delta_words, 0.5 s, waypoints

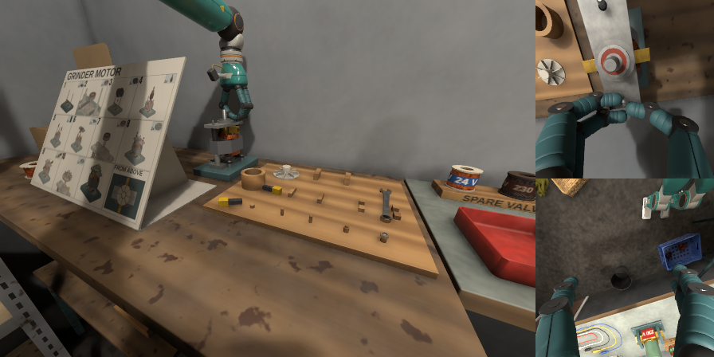R 393 2 -202, 0 100 0, -72 0 70, 126, tips 0 -75 146, 12 74 147, -12 74 147. L -97 58 596, 1 100 0, -79 0 61, 0, tips 0 10 130, 12 -11 131, -12 -4 129. Base. Head 44 23. Camera 197, 0 38 92, 100 0 0

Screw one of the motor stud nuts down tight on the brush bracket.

R up 1 tipaway 0 L left 4 tipnear 1 ccw 56 open 8t500504500i500498500m500495501 B500500500
